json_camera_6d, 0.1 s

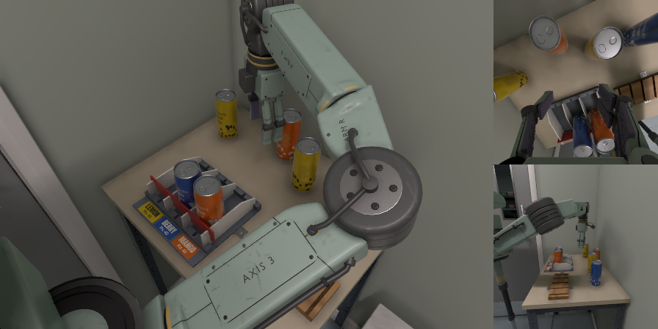R 34 -85 729, 1 70 72, 40 66 -64, 76. Base. Camera 645, -1 -69 -72
{"arm": {"position": [0.034, -0.085, 0.729], "rotation": [0.919, -0.287, 0.272, 0.395, 0.656, -0.643], "gripper": 0.076}, "base": [0.000, 0.000, 0.000]}

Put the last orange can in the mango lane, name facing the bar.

{"arm": {"position": [0.065, -0.112, 0.755], "rotation": [0.998, -0.056, 0.037, 0.066, 0.715, -0.696], "gripper": 0.076}, "base": [0.000, 0.000, 0.000]}
